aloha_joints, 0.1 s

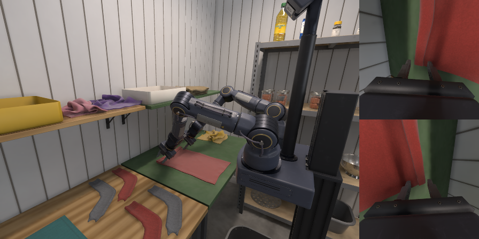R joints 8 73 19 82 -116 33 3, 652 -110 35, 57 0 -82, 82 0 57, 44. L joints 10 70 16 83 -117 29 5, 650 140 35, 57 0 -82, -82 0 -57, 44. Torso joints 591. Base. Camera -37 904 585, 56 -79 -27, -82 -58 1
[0.168, 1.227, 0.280, 1.456, -2.041, 0.505, 0.085, 0.40, 0.143, 1.270, 0.338, 1.428, -2.019, 0.571, 0.057, 0.40, 0.591, 0.000, 0.000, 0.000]

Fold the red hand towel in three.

[0.170, 1.228, 0.280, 1.457, -2.045, 0.505, 0.088, 0.40, 0.143, 1.271, 0.338, 1.426, -2.019, 0.570, 0.057, 0.40, 0.591, 0.000, 0.000, 0.000]
